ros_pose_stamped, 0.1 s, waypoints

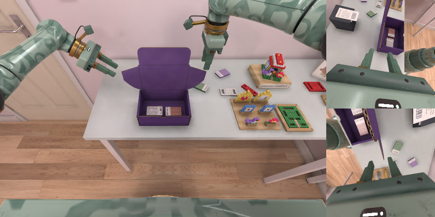R 586 -162 248, 0 -1 -100, 100 0 0, 40. L 589 201 210, -1 -74 -67, -100 1 1, 39. Base. Head 0 55. Camera 117 0 611, 57 0 -82, 0 -100 0
right_pose: {position: {x: 0.5857, y: -0.1623, z: 0.2481}, orientation: {x: 0.709, y: 0.705, z: -0.004, w: 0.001}}
right_gripper: {position: 0.0402}
left_pose: {position: {x: 0.5889, y: 0.2015, z: 0.2104}, orientation: {x: 0.644, y: -0.648, z: 0.284, w: 0.291}}
left_gripper: {position: 0.0392}
base: {forward: 0.0000, left: 0.0000, turn_left: 0.000}
head: {pan: 0.001, tilt: 0.961}

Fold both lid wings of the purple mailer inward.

right_pose: {position: {x: 0.5873, y: -0.1603, z: 0.2376}, orientation: {x: 0.709, y: 0.705, z: 0.000, w: 0.006}}
right_gripper: {position: 0.0362}
left_pose: {position: {x: 0.5884, y: 0.1946, z: 0.2028}, orientation: {x: 0.645, y: -0.648, z: 0.284, w: 0.291}}
left_gripper: {position: 0.0362}
base: {forward: 0.0000, left: 0.0005, turn_left: 0.000}
head: {pan: -0.012, tilt: 0.960}
